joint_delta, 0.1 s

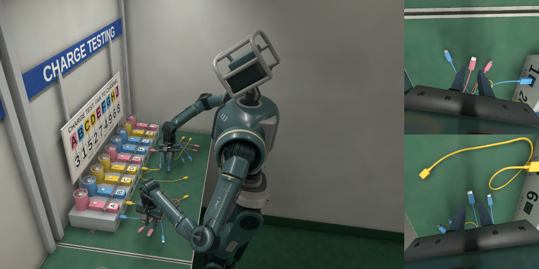R joints 52 47 -79 107 60 -81 -42, 395 -198 53, 0 -1 -100, 98 21 0, 28. L joints 17 44 -35 112 46 -97 116, 374 252 54, 1 -1 -100, 97 -24 1, 28. Torso joints 478. Base. Camera 116 1105 1068, 7 -84 -53, -99 -12 6

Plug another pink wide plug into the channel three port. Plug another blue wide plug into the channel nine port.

R490488493479488509502500 L499489490476487513492500 B500500500
